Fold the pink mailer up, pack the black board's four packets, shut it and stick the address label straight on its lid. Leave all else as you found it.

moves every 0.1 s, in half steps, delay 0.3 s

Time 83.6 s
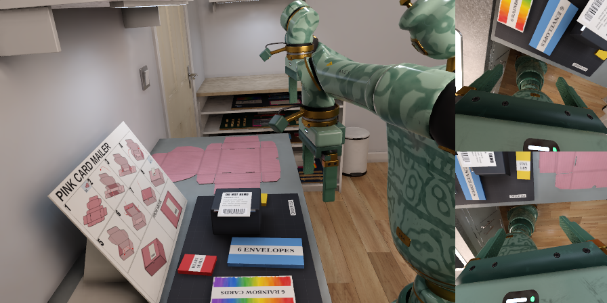C522 R543562487500600500491500600110e560532552 L538581412500600500489500599110e564527345

hold
B500498499
B500492498
R501500501 B500484496
B500476494
L501498504 B500469491
B500463489
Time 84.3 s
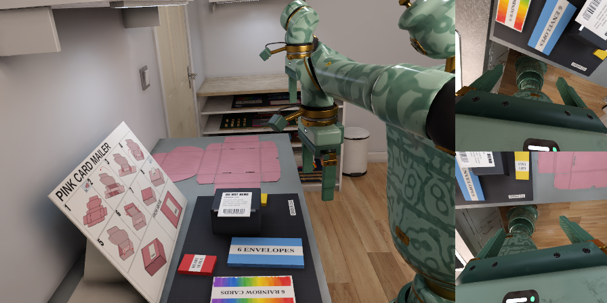C522 R543562490500600501491499600110e560532556 L537582415500600501490499599110e563527349

B500458488
B500453487
B500448486
B499445485
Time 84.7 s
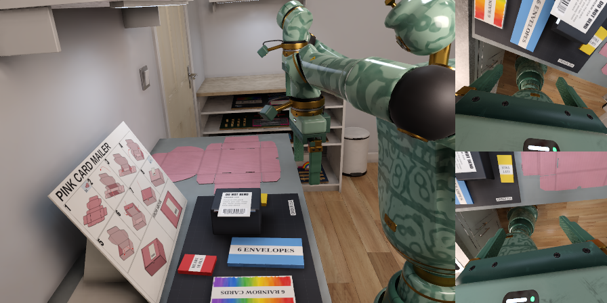C522 R543562510500600500494500600110e562532574 L535581435501600501493499600110e559527367

B499444485
R503498500 B500444484
B500445485
B499447485
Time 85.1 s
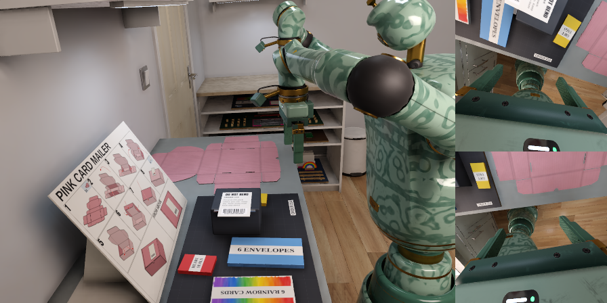C522 R544562538501600500499500600110e566532601 L533581464501600500498500600110e554527395

B499450486
B500454487
B500458489
B500463490
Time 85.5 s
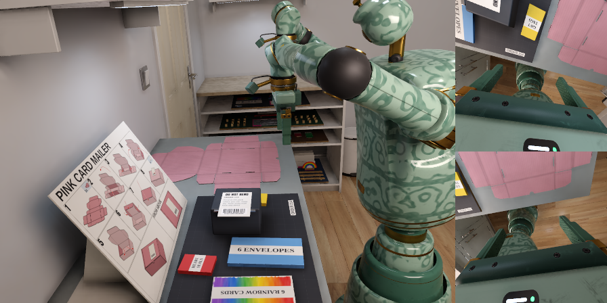C522 R547562566501600500504500600110e572532628 L532581493501600500502500600110e549527423

B500470492
B500478494
B500486496
B500493498
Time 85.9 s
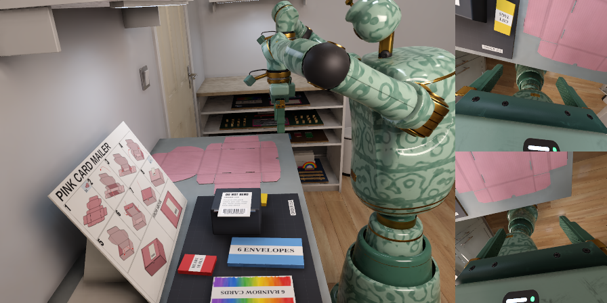C522 R549562586501600500507500600110e576532647 L532581513501600500506500600110e547527442

hold
hold
hold
hold
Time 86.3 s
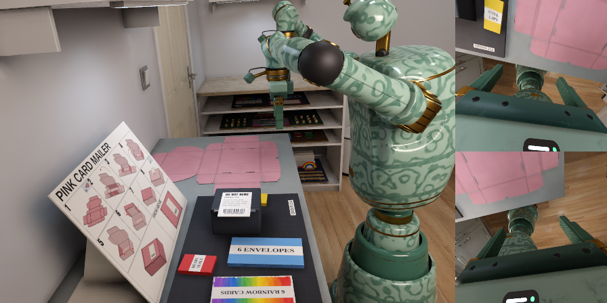C522 R550562590501600500507500600110e577532651 L532581517501600500506500600110e547527447

hold
hold
R503500497499500499500
R503502494497498497500
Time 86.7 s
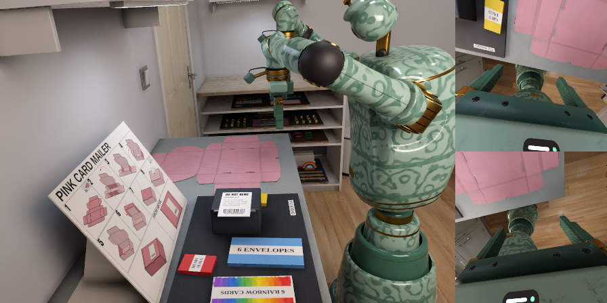C522 R550562590501600500507500600110e577532651 L532581517501600500506500600110e547527447

R506502491494498497500e503498500
R507504487493498496500e503500503
R510504484490496493500e500504503
R511504480486496492500e501506504
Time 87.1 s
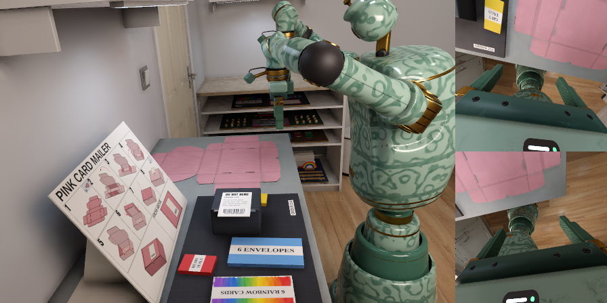C522 R551563589502600498506502600110e577532651 L532582517501600500506500600110e547527447

R512506476484496490500e501506504
R515506470482496490500e503506506
R518502464479498487500e503502503
R521498462476500485500e501506504
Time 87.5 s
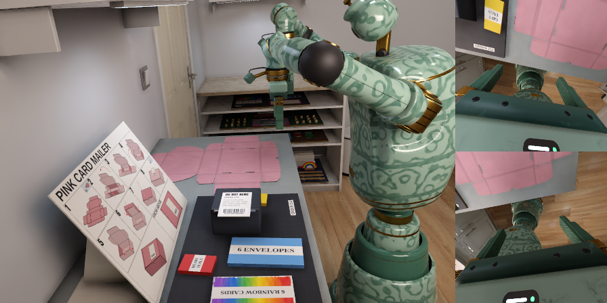C522 R553564584509599489504511599110e577533652 L532582517501600500506500600110e547527447

R522494457472502483500e503508506
R524490453469504481500e503508506
R524484447466506478500e503508506
R524476445463508475500e503508506
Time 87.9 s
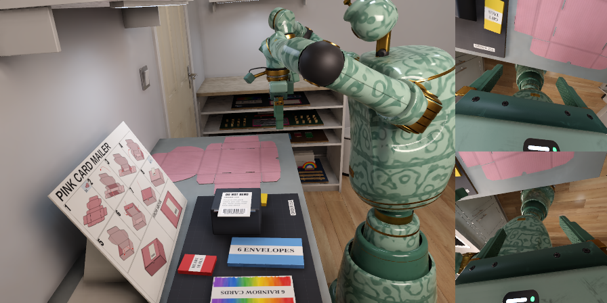C522 R557564576520594471506528596110e578534652 L532581517501600500506500600110e547527447

R521466442459512471500e504512510
R516456440456518468500e507510510
R509448442457522464500e506510508
R498438445457526461500e504514510
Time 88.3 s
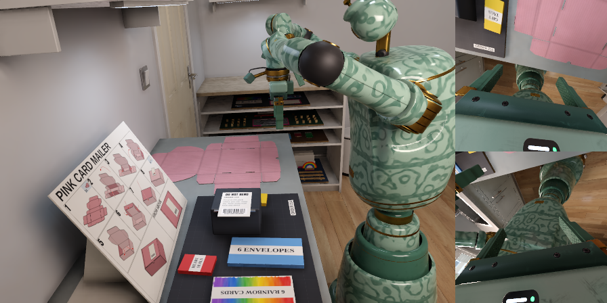C522 R562559564534577446519551584110e578536653 L532581517501600500506500600110e547527447

R485430449454532455500e507514510
R473424456456536451500e506514508
R456422465458540445500e507512510
R438424475458544440500e507514510
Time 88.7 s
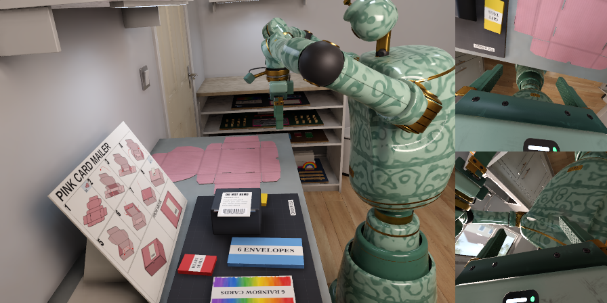C522 R562546551539543418551563558110e579538655 L532582517501600500506500600110e547527447

R418434487460548435500e509514511
R400448502464550431500e507516510
R388466517468550427500e506516508
R387482527470548423500e509516511
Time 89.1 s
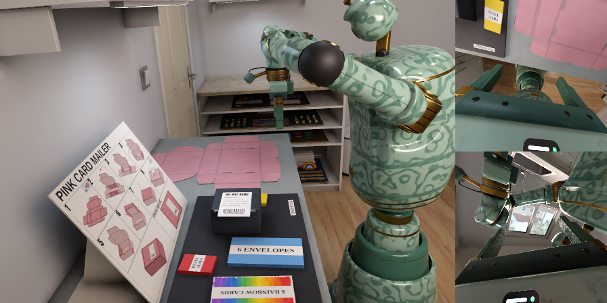C522 R549530545518502402589542517110e580540657 L532581517501600500506500600110e547527447

R408492531472542422500e511508508
R439498527474532424500e513510510
R451506525472526417500e513506510
R438528526471526398500e506498503
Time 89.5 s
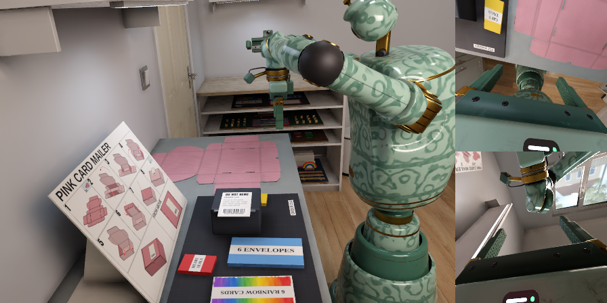C522 R526525550478481404597484481110e582543658 L532582517501600500506500600110e547527447

R425556528469528380500e494500497
R428578528468530376500e487502493
R442588530466534377500
R462594530468538382500
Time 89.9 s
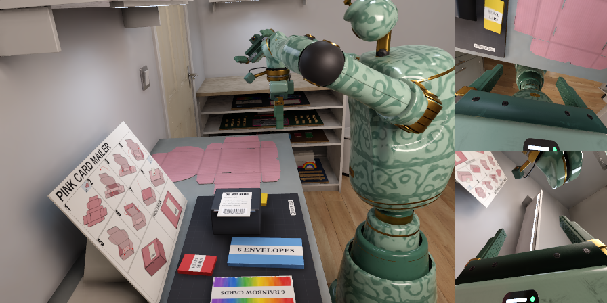C522 R512531555448492415552419475110e583543659 L532581517501600500506500600110e547527447

R485598527471540384500
R505598527473540390500e490496493
R523594525478542391500e489496492
R538588521482544398500e487496490
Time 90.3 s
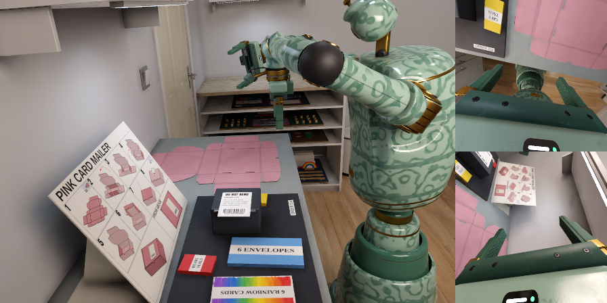C522 R502552561436530429461408496110e580542657 L532581517501600500506500600110e547527447

R551580519486544403500e486498489
R554566519493544410500e487494490
R548554522498546419500e486494489
R529544525502546435500e484494487
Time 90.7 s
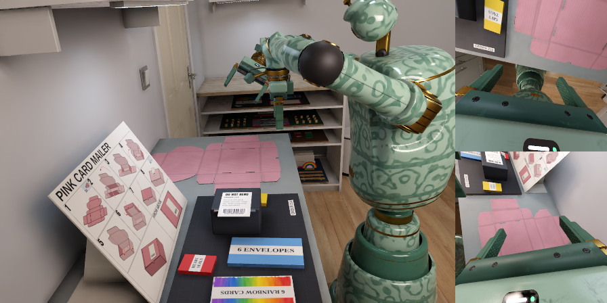C522 R509572566454566440411464529110e578542656 L532582517501600500506500600110e547527447

R509538531508548446500e480492483
R498532534512550456500e476494479
R495528531514550463500e477496480
R496524530512548467500e483492483
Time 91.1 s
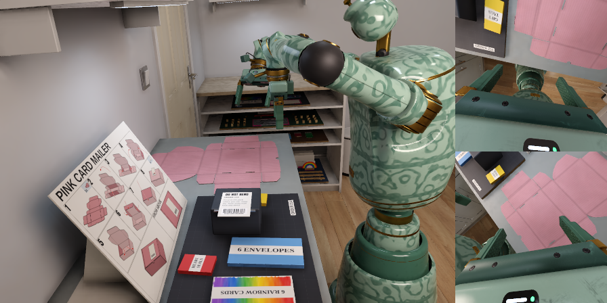C522 R516583572476585454421510560110e574541653 L532581517501600500506500600110e547527447

R496518530512546473500e484494485
R499516530515542476500e484496485
R499514527514540477500e484496485
R497510523513536481500e487498487
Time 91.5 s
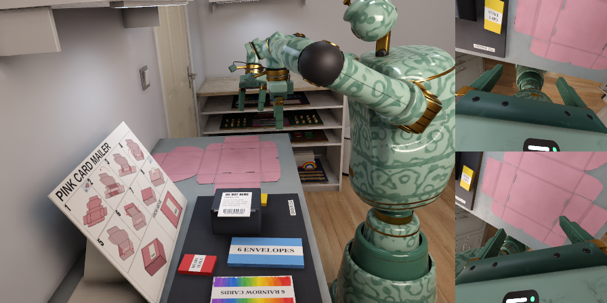C522 R515588579485594470453520586110e570540649 L532581517501600500506500600110e547527447

R500508520511532486500e489498489
R500508520511530489500e490500490
R499506518510526490500e490500490
R500506514510522490500e491500492
